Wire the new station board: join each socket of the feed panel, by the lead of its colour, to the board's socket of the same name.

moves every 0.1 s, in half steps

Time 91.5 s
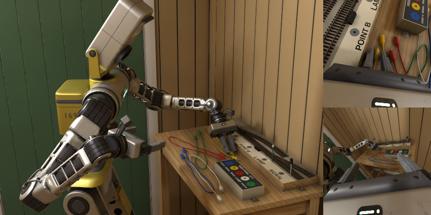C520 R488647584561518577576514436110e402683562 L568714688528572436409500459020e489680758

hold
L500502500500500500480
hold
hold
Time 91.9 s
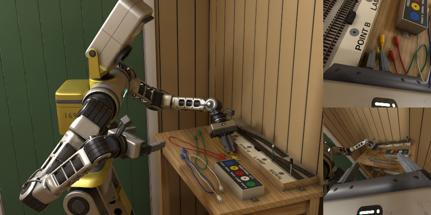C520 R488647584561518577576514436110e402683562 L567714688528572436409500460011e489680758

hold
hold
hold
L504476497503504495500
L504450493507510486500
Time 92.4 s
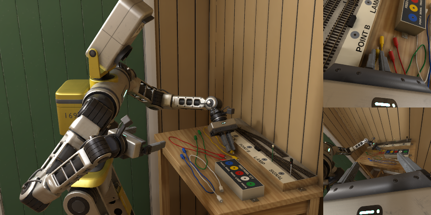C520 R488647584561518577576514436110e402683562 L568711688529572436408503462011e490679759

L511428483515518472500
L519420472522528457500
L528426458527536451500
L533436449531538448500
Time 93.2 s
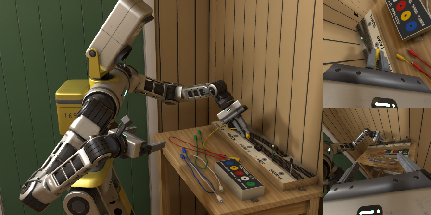C520 R488647584561518577576514436110e402683562 L580686670548571449428565523011e507670749

L537482441544538458500
L537486441546538459500
L538492439550538460500
L538498439551538461500
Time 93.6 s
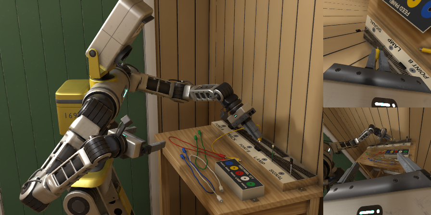C520 R488647584561518577576514436110e402683562 L589683654559571461468564570011e518663736

L538504439554538465500
L539512437554536469500
L541520433555536472500
L541532433557538473500
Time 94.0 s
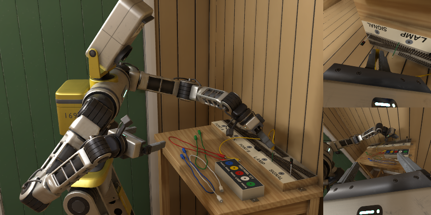C520 R488647584561518577576514436110e402683562 L597686642565571472500537593011e524656718

L535544441552534477500
L528554454544528484500
L517556471530518491500
L507548486516508495500
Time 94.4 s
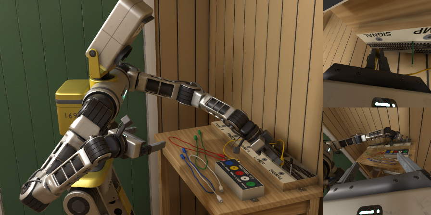C520 R488647584561518577576514436110e402683562 L604698631570569482524501597011e525654701

L502530496
hold
hold
hold
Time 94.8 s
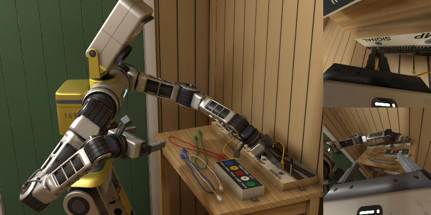C520 R488647584561518577576514436110e402683562 L604700631570569483524500597011e524655699

hold
L500500500500502500500
hold
hold
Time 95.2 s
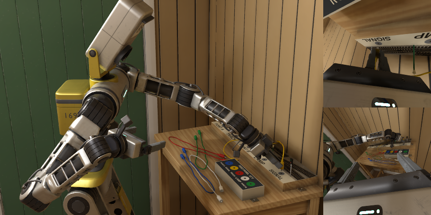C520 R488647584561518577576514436110e402683562 L604700631570569482525500597011e524655699

L500506500
L500514500500498500500
L497520501500494500500
L496522500500490500500
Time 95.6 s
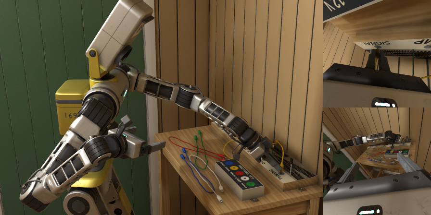C520 R488647584561518577576514436110e402683562 L604703631570569484522500598011e524656698

L497522501500486500500
L494528504500484500500
L491534504501486503500
L492540507502490505500
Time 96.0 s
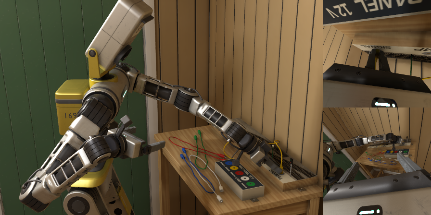C520 R488647584561518577576513436110e402683562 L604705631574567491512500599011e522658694

L492536507501508507500e503502511
L492534507502526510500e506506537
L492534507503534511500e505508543
L494534508504534509500
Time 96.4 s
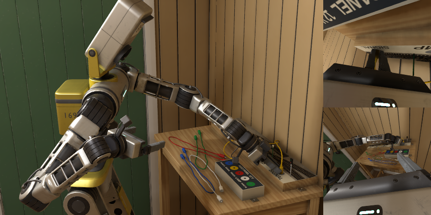C520 R488647584561518577576514436110e402683562 L604706631571566476531500595012e524657701

L494534508504536509500
L494530508504534509500
L495522504505520507500
L499512502
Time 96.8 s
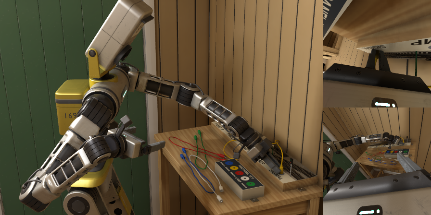C520 R488647584561518577576514436110e402683562 L604706631565567464549500587011e525656707

L500502500
L503494499
L503492499
hold
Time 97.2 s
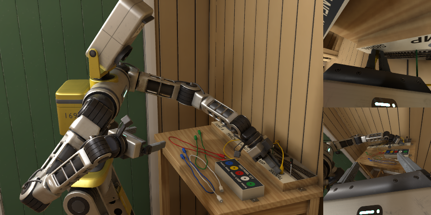C520 R488647584561518577576514436110e402683562 L604706631562570465549500587011e525655706

hold
L500500500500500500500
hold
hold
hold
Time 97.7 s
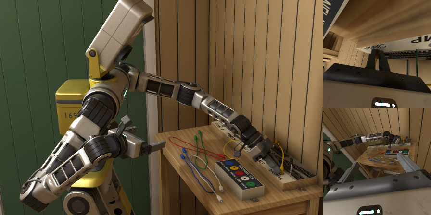C520 R488647584561518577576514436110e402683562 L604706631562570465549500587011e525655705

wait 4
L500500500500500500512
hold
hold
hold
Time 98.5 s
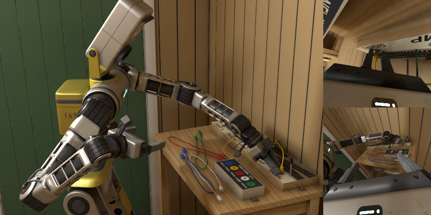C520 R488647584561518577576514436110e402683562 L604706631562570465549500587023e525655705

L496498503
L482482509498500499500
L466468523500502500500
L449464541502506501500
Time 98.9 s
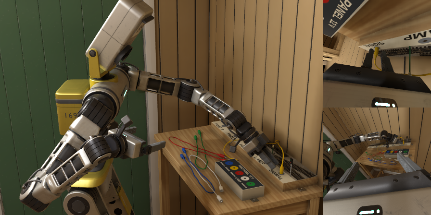C520 R488647584561518577576514436110e402683562 L599701635562570464550500587023e525654712

L441468557502512501500
L432482575501522503500
L426496590501530503500
L428506596501532503500
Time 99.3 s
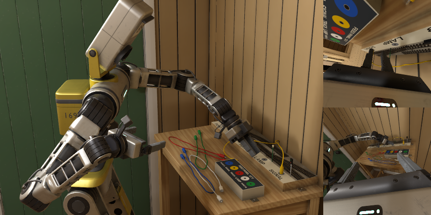C520 R488647584561518577576514436110e402683562 L585697649556571456562500579023e521651737

L433514591501532503500
L440520582501526503500
L451524569501520503500
L465528550502512501500
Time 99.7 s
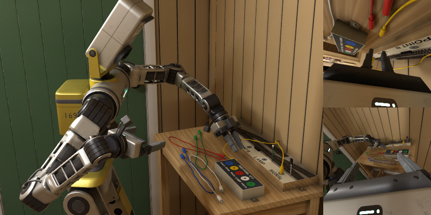C520 R488647584561518577576514436110e402683562 L571702669545572447577500564023e510648757

L480528530500506500500
L491516513
hold
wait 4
L502500501
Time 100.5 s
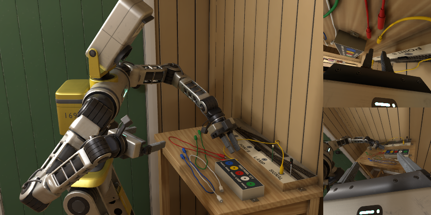C520 R488647584561518577576514436110e402683562 L569705671544572446578500563023e507649760

hold
hold
L500502500
L500516500
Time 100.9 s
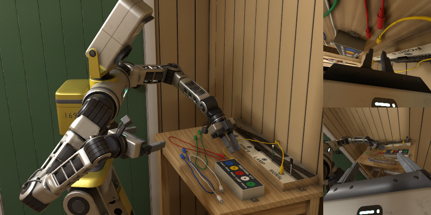C520 R488647584561518577576514436110e402683562 L570705671544572446578500563023e507649760

L500532500
L499538502500498500500
L498534499
L498528499
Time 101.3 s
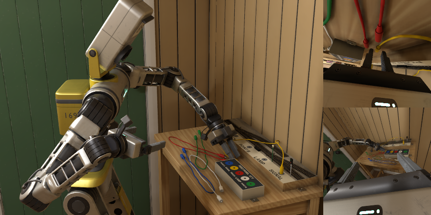C520 R488647584561518577576514436110e402683562 L569713671544572446577500564023e507653759

L500520500
L500510500
L500504500
hold
hold
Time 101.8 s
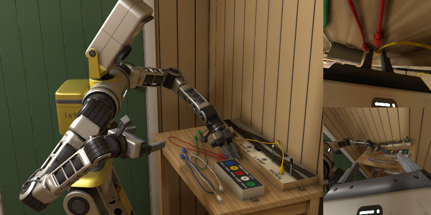C520 R488647584561518577576514436110e402683562 L570715671545571446577500564023e507654759

L500502500500500500477
hold
hold
hold
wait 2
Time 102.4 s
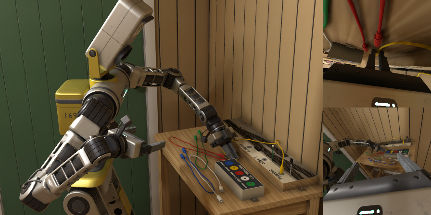C520 R488647584561518577576514436110e402683562 L569715671545571446577500564011e507654759

L501476498493490510500
L500452496484480519500
L498444490475468530500
L497450487469456543500
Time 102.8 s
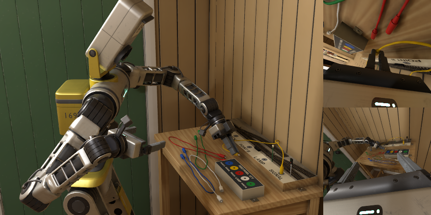C520 R488647584561518577576514436110e402683562 L569707670543571444566518573011e507652760

L497454485466452548500
L496460482465452547500
L495464479466452548500
L496468478468452549500
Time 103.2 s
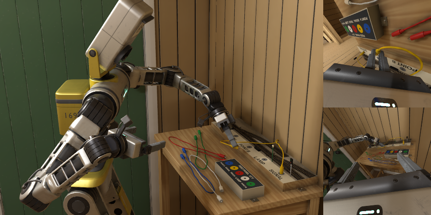C520 R488647584561518577576514436110e402683562 L568696666537571440516559580011e508652759

L497472476470452550500
L495476475470452550500
L494478472472452551500
L493480470473452552500e514500482
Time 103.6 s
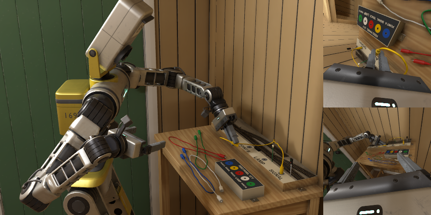C520 R488647584561518577576514436110e402683562 L567691660532571437463570561011e510653756

L493482465473452552500e515500480
L493488465473452553500e516502477
L494492463474452554500e515508476
L492496462477452553500
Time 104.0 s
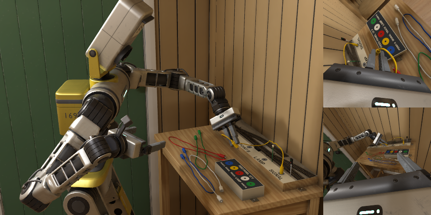C520 R488647584561518577576514436110e402683562 L566689652527570434420555526011e513654751

L492502460479452554500
L492510460479452554500
L493518461481452555500
L494528463481454553500
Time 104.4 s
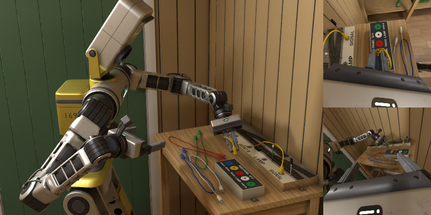C520 R488647584561518577576514436110e402683562 L564691644522570433403522491011e516657744

L494538472486466540500
L496540482493480523500
L497526492496490512500
hold
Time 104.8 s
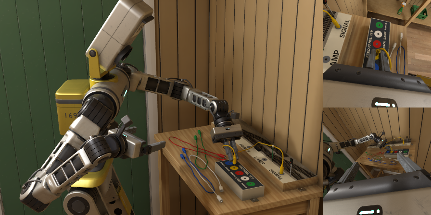C520 R488647584561518577576514436110e402683562 L563698640519570431404500473011e516662740

hold
hold
L500506500
L499514502
L499518502
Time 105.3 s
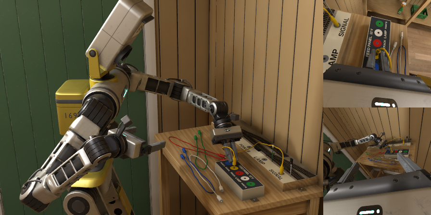C520 R488647584561518577576514436110e402683562 L563700640519570431404500473011e516663740

L499518502
L497518501
L495522504
L495528506
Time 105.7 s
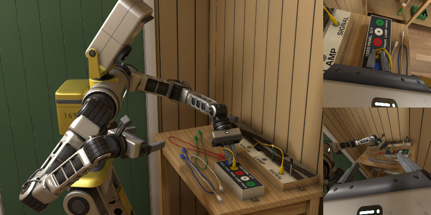C520 R488647584561518577576514436110e402683562 L563702640521568430404501473011e515664740

L494534508
L493540510
L492546512
hold
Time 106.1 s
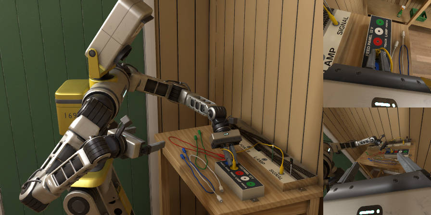C520 R488647584561518577576514436110e402683562 L563703640522566428404502473011e514666741

L493538510510500507500
L494528508
L497518505
L498508504
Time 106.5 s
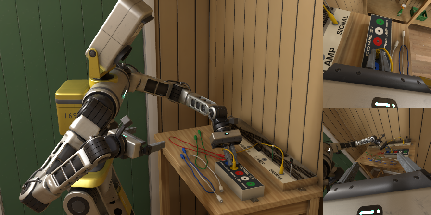C520 R488647584561518577576514436110e402683562 L563703640520568430404500473011e514665741

L499498502
L502496501
hold
hold
hold
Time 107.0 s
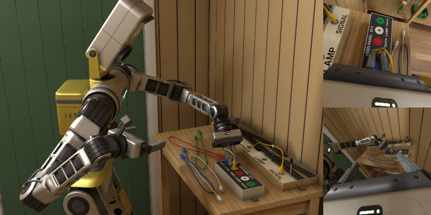C520 R488647584561518577576514436110e402683562 L563703640519570431404499473011e515665740

L499496502500500500512
hold
hold
hold
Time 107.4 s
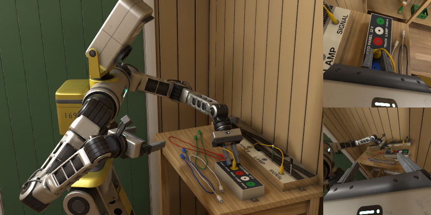C520 R488647584561518577576514436110e402683562 L563703640519570431404499473023e515664740

L498492508
L493476523
L490460542504494500500
L489448560513484505500
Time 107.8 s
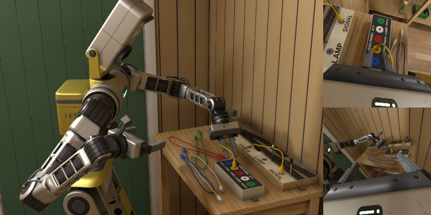C520 R488647584561518577576514436110e402683562 L561696647521572434405500469023e514661745

L491456579520470508500
L492482599523456512500e480458553
L494516598521452511500e475474548
L496548574514458507500
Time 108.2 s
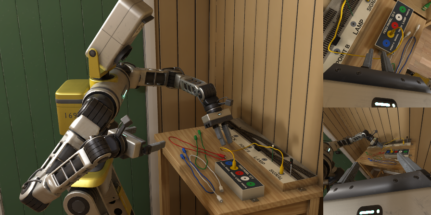C520 R488647584561518577576514436110e402683562 L560695667534583455419500441023e510653755

L498562544506472505500
L501556521501486503500
L501538507500494500500
L499518502
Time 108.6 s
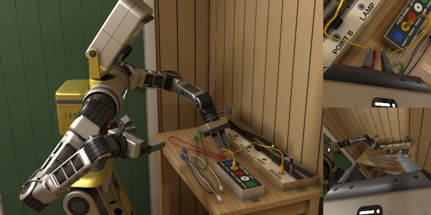C520 R488647584561518577576514436110e402683562 L560705671537584459426500433023e507657758

hold
hold
L490506511500500500496
L481514519500498500500
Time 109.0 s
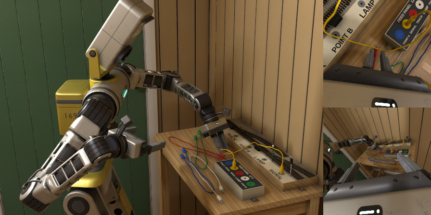C520 R488647584561518577576514436110e402683562 L558706673537584460426500433019e506658759

L486528515
L497536501
L508534493
L511526488
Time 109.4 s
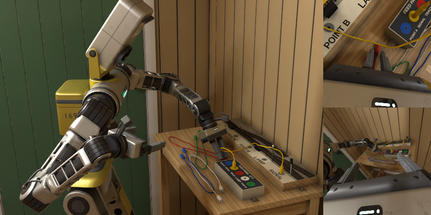C520 R488647584561518577576514436110e402683562 L558713673537584460427500432019e504660759

L511518488
L510512489
L506506492
hold
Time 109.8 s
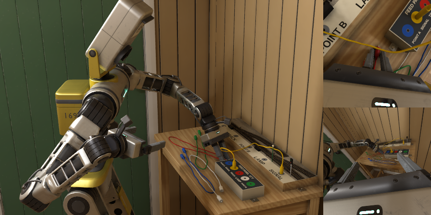C520 R488647584561518577576514436110e402683562 L560715671537584460427500432019e506662756

hold
hold
L502502501500500500481
hold
hold
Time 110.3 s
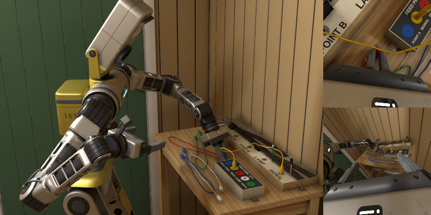C520 R488647584561518577576514436110e402683562 L560715671537584460427500432011e506662756

hold
hold
hold
hold
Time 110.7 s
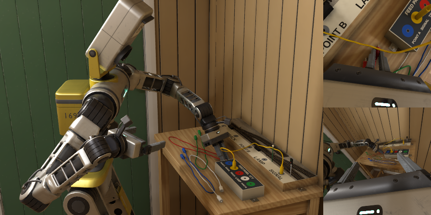C520 R488647584561518577576514436110e402683562 L560715671537584460427500432011e506662756

hold
L492482512
L483460525504502497500
L483444534514512487500
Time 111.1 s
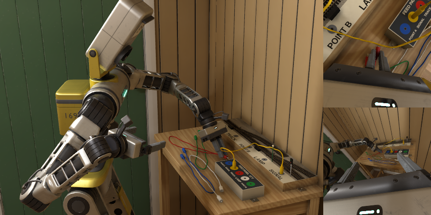C520 R488647584561518577576514436110e402683562 L557709675538584461425503433011e504660759

L489440539526522475500
L502448544539530468500e497458519
L512458547548534464500e502462510
L519468546553534467500e507468504
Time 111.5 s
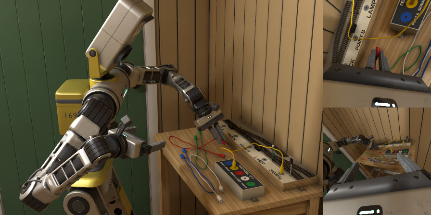C520 R488647584561518577576514436110e402683562 L558699684552582477418540460011e503651764

L524476546558534471500
L525482542560532475500
L525486542562530480500
L525490542565528486500
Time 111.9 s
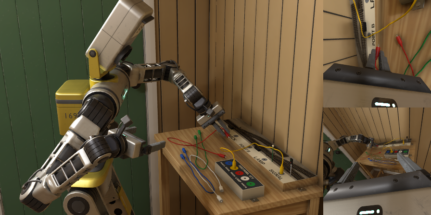C520 R488647584561518577576514436110e402683562 L564695694563577501423563505011e506646763

L527492543568524490500
L526494545567522496500
L525496544569520502500
L525498544571516507500
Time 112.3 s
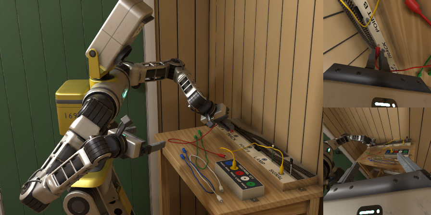C520 R488647584561518577576514436110e402683562 L570694704567568529428549549011e511643757

L525502544570514513500e532476460
Re499498502 L525506544569512520500e531480457
L523512543564508524500e530484450
L518524534546504519500e525484456
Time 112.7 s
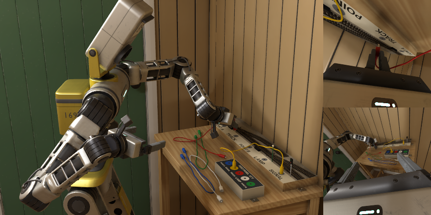C520 R488647584561518577576514436110e402683562 L575696714560557556428508569011e518639747

L514528525526502511500e515496472
L507518513511500505500e506502488
hold
L500500500
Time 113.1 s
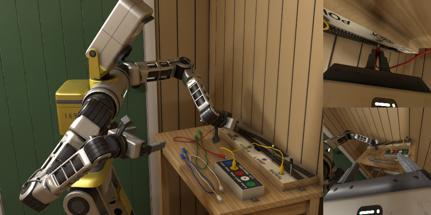C520 R488647584561518577576514436110e402683562 L576699716558554560428500570011e520638743

hold
hold
hold
L500508500
L500514500
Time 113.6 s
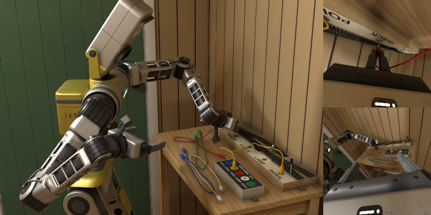C520 R488647584561518577576514436110e402683562 L576700716558554560428500570011e520638744

L498516499
L498516499
L497516501
L496516500
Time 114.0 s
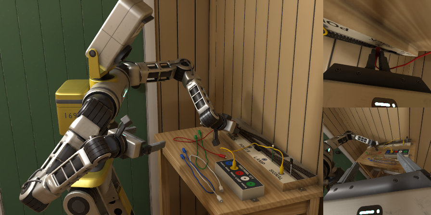C520 R488647584561518577576514436110e402683562 L576702716559554560428501570011e520640743

L493522501
L490526502
L489530503
L489532503499500506500
